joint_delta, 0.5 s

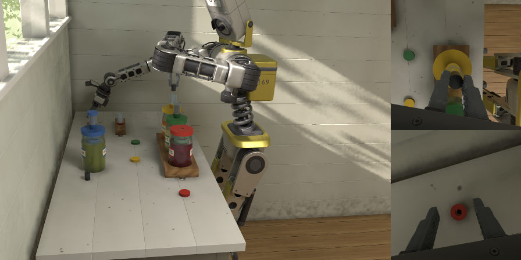R joints 72 44 -93 47 -94 40 10, 640 -425 56, 50 -3 -87, -6 -100 0, 50. L joints 100 -1 -82 105 -79 80 4, 262 -136 292, -6 -26 -96, -97 24 0, 19. Torso joints 456. Base. Camera 517 1670 750, -19 -92 -34, -98 18 5

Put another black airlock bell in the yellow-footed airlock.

R476482505469508479483500 L487500484505483487501495 B500500500
